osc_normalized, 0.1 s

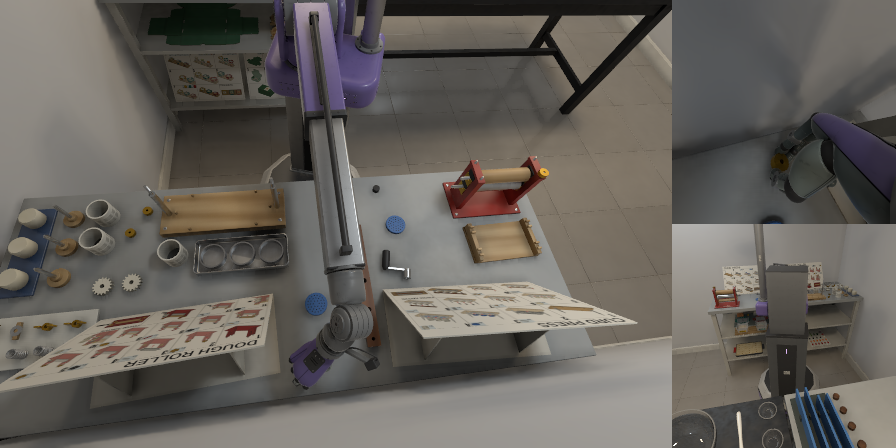R 896 177 874, 0 0 -100, 79 -62 0, 17, tips 15 32 121, 23 64 123, 6 63 122, -8 29 70, -16 30 60. Base. Camera 903 176 1705, -44 -1 -90, -16 98 7

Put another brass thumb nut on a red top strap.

[-0.001, -0.002, 0.043, 0.000, 0.000, 0.000, 0.96, 0.000, 0.000, 0.000, 0.000, 0.000, 0.000, 0.000, 0.000, 0.000, 0.000, -0.002, -0.007, 0.000, 0.000, 0.000, 0.000, 0.000, 0.000]
